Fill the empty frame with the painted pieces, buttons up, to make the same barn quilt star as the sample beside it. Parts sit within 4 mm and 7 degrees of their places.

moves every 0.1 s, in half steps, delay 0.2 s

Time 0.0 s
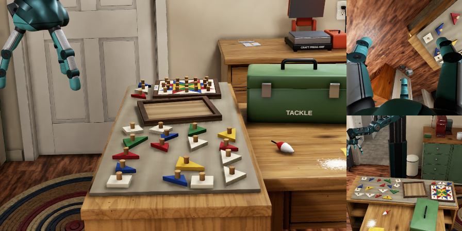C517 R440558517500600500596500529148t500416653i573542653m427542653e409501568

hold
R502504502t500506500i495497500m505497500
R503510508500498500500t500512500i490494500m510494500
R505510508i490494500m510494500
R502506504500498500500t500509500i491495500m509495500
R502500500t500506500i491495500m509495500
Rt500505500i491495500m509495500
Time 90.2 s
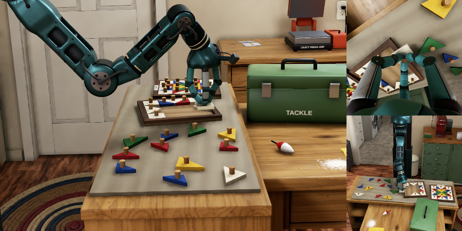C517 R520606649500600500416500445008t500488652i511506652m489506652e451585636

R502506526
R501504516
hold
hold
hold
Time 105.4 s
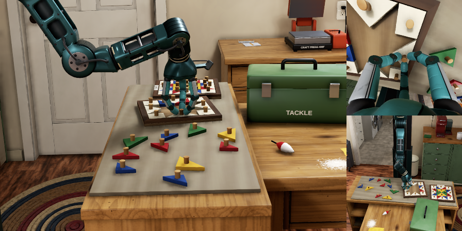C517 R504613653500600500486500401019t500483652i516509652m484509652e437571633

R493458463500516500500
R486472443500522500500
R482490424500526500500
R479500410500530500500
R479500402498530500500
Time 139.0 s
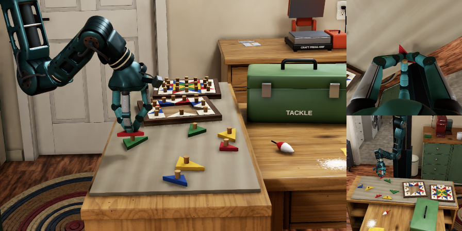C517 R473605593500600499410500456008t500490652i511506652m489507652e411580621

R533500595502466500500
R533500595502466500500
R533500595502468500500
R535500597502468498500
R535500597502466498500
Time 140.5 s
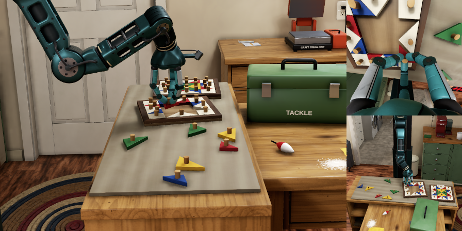C517 R495607656500600500469500405008t500490652i511506652m489507652e429575634

R500500500500498500500
hold
R500500500500500500500
hold
Rm508497496
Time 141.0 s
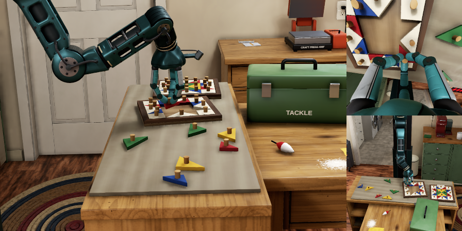C517 R496607657500600500469500405008t500490652i511506652m489507652e429575634

Ri491496495m508497496
R500502500i491496495m508497496
R500512502i491496495m508497496
R500524502i492496496m508497497
R500528502500498500500i492497496m508497497
R498526502i492497496m508497497
R498522498t500505498i492497496m508497496
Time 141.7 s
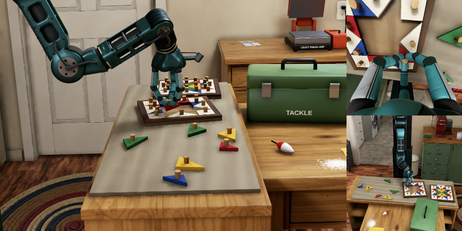C517 R496610657500600500470500405008t500490652i511506652m489507652e428575634

R498516496i492497496m508497496
R500510496i492497496m508497496
R500506496i492497496m508497496
Rt500505497i492497496m508497496
Ri491497496m508497496
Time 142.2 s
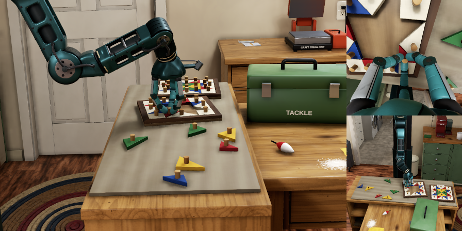C517 R495615656500600500470500405008t500490652i511506652m489507652e427576634

Ri492497496m508497496
Ri492497496m508497496
Rt500504498i494498497m506498497
Rt500501499i498499499m502499499
Rt500499500i501500500m499500500
Rt500499500i501501500m499501500
Rt500498500i502501500m498501500
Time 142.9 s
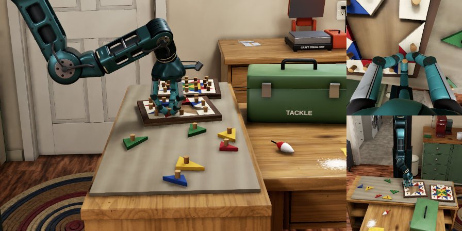C517 R495615656500600500470500405010t500488652i512507652m488507652e427576634

Rt500498500i502501500m498501500
Rt500498500
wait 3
R500498500t500495500i504502500m496502500
R500492500
R500480500i503502500m497501500
R500468498500502500500t500498500
R502458480500506500500
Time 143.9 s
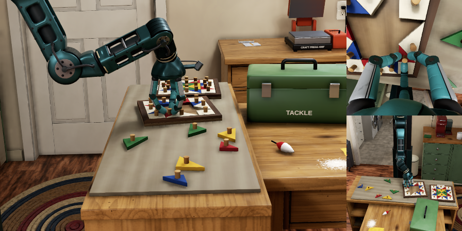C517 R495614656500600500470500405021t500482652i516509652m483510652e427576634

R501456458500510500500
R503472434500514500500
R502492416500516500500
R504500400500518502500
R504500390500518502500
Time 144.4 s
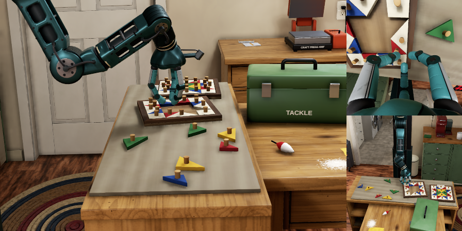C517 R496605646501600500462500407023t500481652i517510652m483510652e429575629

R505500386500520500500
R505500386498520500500
R505500386498518500500
R505500386498518500500
R505500386498520500500
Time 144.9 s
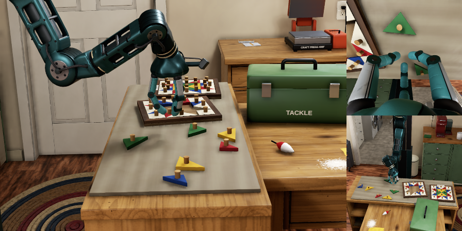C517 R497605616500600500446500416023t500481652i517510652m483510652e430574619

R505500386498520500500
R505500386500518500500
R505500386500518500500
R505498386498520500500
R505500386498520500500
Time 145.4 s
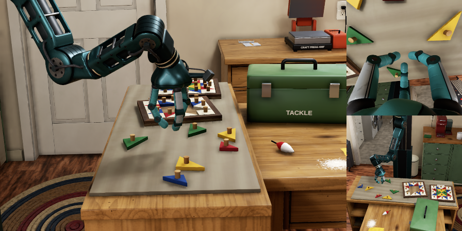C517 R498605586500600501433501426023t500481652i517510652m483510652e434568605

R505500386498518500500
R505500388498518500500
R504500398498518500500
R503502414500518500500
R501504436500514500500
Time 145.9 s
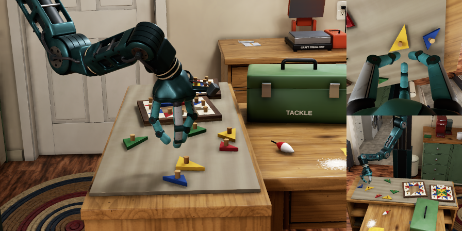C517 R499605555500600500421500439023t500481652i517510652m483510652e439557588

R501508454498510500500
R502506470498506500500
R501504484
hold
hold
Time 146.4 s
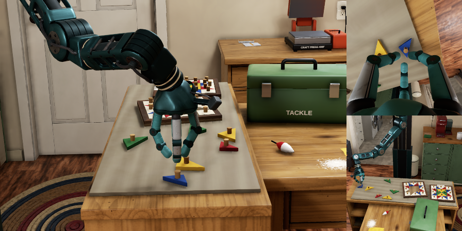C517 R500607541499600501415500447023t500481652i517510652m483510652e441549581

hold
hold
R500500500
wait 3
R500514500
R500530500
R500536500
